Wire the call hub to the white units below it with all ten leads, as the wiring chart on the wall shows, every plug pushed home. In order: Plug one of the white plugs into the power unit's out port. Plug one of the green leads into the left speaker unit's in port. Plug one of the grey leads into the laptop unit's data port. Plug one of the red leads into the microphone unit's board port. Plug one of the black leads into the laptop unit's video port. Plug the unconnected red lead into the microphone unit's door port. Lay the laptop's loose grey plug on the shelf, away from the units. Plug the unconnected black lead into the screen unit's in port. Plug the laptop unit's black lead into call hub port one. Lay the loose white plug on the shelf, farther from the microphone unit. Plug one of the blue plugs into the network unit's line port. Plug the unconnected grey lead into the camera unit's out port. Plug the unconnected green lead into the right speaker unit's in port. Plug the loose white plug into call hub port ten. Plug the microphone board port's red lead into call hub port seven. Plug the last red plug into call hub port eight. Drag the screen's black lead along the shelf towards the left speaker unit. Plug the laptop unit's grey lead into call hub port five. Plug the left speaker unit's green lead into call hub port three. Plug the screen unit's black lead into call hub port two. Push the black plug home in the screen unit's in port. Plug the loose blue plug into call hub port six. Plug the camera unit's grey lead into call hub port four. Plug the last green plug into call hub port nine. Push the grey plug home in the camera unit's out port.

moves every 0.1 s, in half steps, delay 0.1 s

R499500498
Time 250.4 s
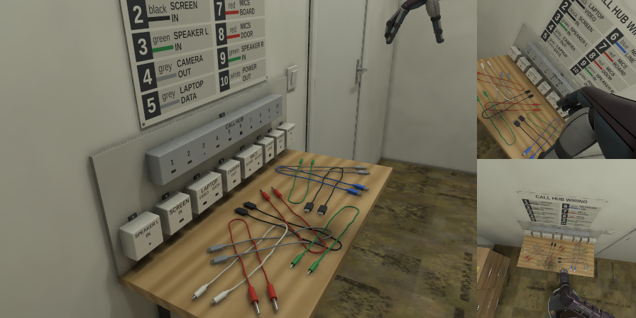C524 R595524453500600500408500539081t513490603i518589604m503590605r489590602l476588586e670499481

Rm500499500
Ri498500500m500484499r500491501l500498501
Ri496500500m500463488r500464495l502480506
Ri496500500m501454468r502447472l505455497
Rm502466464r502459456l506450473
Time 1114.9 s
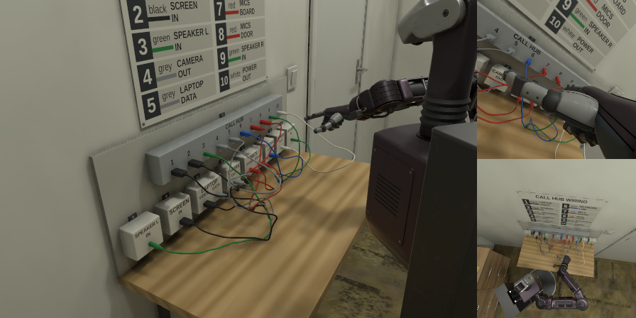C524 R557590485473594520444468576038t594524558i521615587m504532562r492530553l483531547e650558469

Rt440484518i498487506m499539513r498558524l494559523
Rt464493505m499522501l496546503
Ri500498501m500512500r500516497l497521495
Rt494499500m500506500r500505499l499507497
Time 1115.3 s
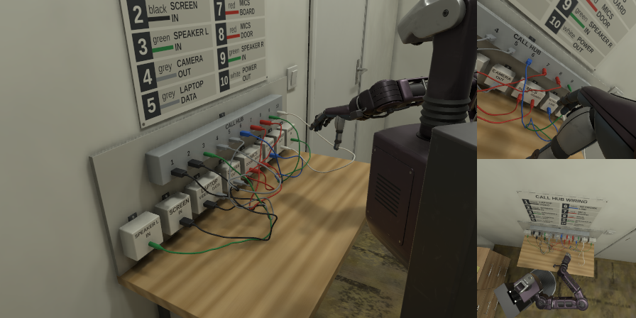C524 R557590485473594520444468576081t518490603i517589604m503583605r489585603l477581589e650558469

hold
hold
hold
hold
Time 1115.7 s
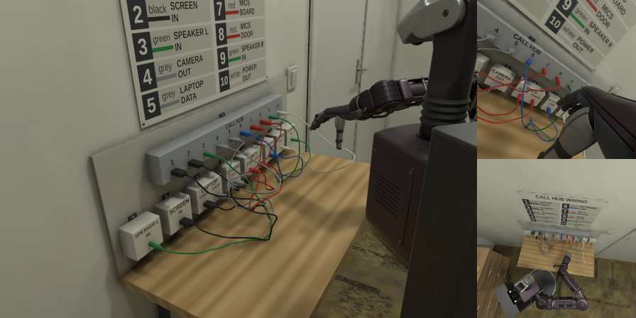C524 R557590485473594520444467576081t513489603i518589604m503589605r489590602l476588586e650558469

hold
hold
hold
hold
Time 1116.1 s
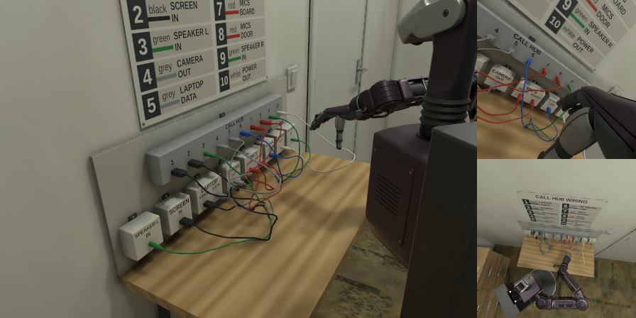C524 R557590485473594520444467576081t513489603i518589604m503589605r489590602l476588586e650558469

hold
hold
hold
hold
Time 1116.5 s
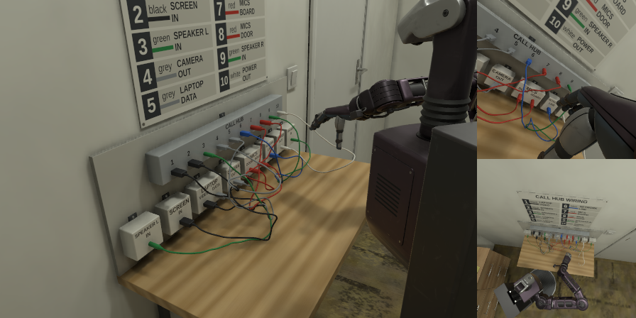C524 R557590485473594520444467576081t513489603i518589604m503589605r489590602l476588586e650558469

done
